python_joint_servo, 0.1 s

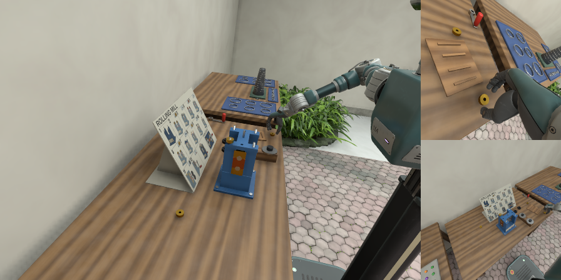R joints 93 105 -128 112 -150 47 -95, 338 -531 797, -2 -1 -100, 71 -71 -1, 42, tips 15 18 124, 24 75 125, 7 75 125, -10 40 66, -22 39 59. Torso joints 685. Base. Camera 473 690 1362, 15 -86 -49, -97 -22 8
arm.servo_j([1.629, 1.826, -2.240, 1.952, -2.626, 0.815, -1.660])
arm.gripper.move(0.042)
arm.move_thumb(0.015, 0.018, 0.124)
arm.move_index(0.024, 0.075, 0.125)
arm.move_middle(0.007, 0.075, 0.125)
arm.move_ring(-0.010, 0.040, 0.066)
arm.move_little(-0.022, 0.039, 0.059)
torso.move(0.685)
base.move(0.000, 0.000, 0.000)

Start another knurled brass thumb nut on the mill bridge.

arm.servo_j([1.533, 1.772, -2.228, 1.925, -2.701, 0.772, -1.533])
arm.move_index(0.023, 0.076, 0.125)
arm.move_little(-0.021, 0.039, 0.059)
torso.move(0.684)
